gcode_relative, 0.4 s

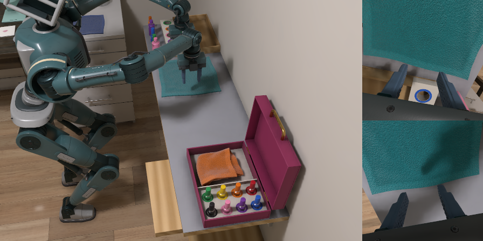R 576 -117 877, 1 0 -100, 100 0 1, 53. L 574 111 877, 0 0 -100, -100 -1 0, 53. Base. Camera 323 -1381 1910, 12 70 -70, 99 -17 -1

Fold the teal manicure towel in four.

T1 G91 G1 X1.6 Y1.2 Z-44.6
T2 G91 G1 X5.1 Y-1.4 Z-44.9
